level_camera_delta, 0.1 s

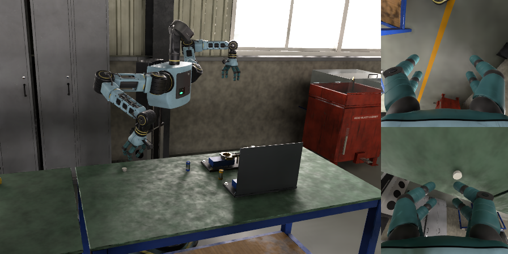R -249 664 1603, -34 90 26, -60 0 -80, 32, tips 19 -24 131, 19 24 131, -19 24 131, -19 -24 131. L 300 428 2503, 0 100 0, -67 0 75, 92, tips 18 54 131, 19 -55 131, -19 -54 131, -19 54 131. Base. Camera 1594, 2 31 95, 100 -5 0

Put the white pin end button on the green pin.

R461522491500508502501t500499500i500500500m500500500r500500500 L500500500500500500500t500500500i500500500m500499500r500500500 B500500500
